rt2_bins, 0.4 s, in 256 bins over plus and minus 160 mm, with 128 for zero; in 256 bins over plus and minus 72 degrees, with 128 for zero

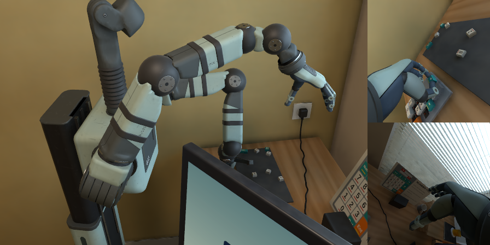R 562 15 565, 0 0 -100, 100 0 0, 81, tips 13 -10 103, 18 89 104, 3 90 105, -11 90 102. L 360 320 48, 2 0 -100, 5 -100 1, 6, tips 15 -26 90, 15 -51 92, 6 -37 53, -8 -35 48. Base. Camera 402 -822 1065, -16 81 -56, 99 16 -6

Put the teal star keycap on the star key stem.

0 128 128 128 128 128 128 0 128 128 128 128 128 128 128 128 128 128 128 128 94 121 123 128 128 144 255 128 128 128 128 128 128 128 128 128 128 128 128 128 128 128
